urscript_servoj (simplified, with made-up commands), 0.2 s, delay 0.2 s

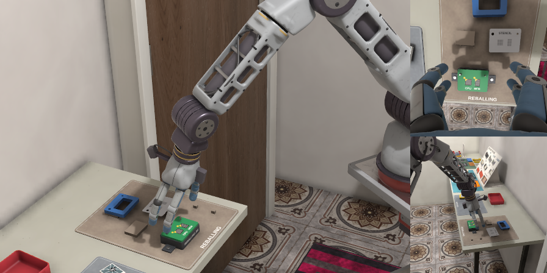R joints 7 34 102 -18 34 149, 904 -119 66, 17 -20 -97, -79 -62 -1, 114, tips 18 -64 147, 18 66 147, -18 65 147, -18 -66 147. Torso joints 343. Camera 1392 1053 970, -38 -78 -49, -89 46 -4
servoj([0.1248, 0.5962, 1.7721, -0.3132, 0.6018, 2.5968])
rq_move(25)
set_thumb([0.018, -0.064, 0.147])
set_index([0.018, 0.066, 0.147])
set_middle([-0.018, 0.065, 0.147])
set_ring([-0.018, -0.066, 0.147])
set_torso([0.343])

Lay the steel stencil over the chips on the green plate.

servoj([0.2025, 0.5884, 1.7490, -0.1268, 0.6150, 2.0827])
rq_move(75)
set_thumb([0.018, -0.054, 0.147])
set_index([0.018, 0.048, 0.147])
set_middle([-0.018, 0.048, 0.147])
set_ring([-0.018, -0.049, 0.147])
